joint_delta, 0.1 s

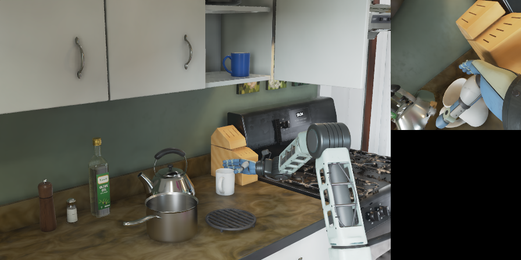R joints 78 24 2 101 104 61 -42, 620 -677 111, 93 34 -13, 35 -94 1, 81, tips 12 -23 96, 18 102 96, 3 103 97, -11 104 94, -24 100 76. Camera 647 1151 679, 6 -97 -22, -100 -6 -1

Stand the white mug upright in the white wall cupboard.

R495517502517520504461499t500500500i500500500m500500500r500500500l500500501
